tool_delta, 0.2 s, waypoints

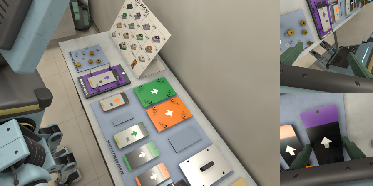R 180 765 26, 0 100 0, 47 0 -88, 78. L -226 561 777, 16 66 -73, -13 -72 -68, 110. Base. Camera 1631, 9 83 55, 99 -10 0

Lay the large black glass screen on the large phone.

R500500500500500500499 B500500500
